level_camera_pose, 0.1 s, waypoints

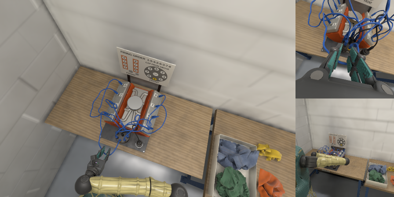R -207 1000 60, 23 68 69, 95 1 -32, 26. Base. Camera 1303, 6 91 40, 100 -6 0
R448750265523568569595501468026 B500500500

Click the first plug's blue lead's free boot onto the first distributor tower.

R445746266522573565595500468026
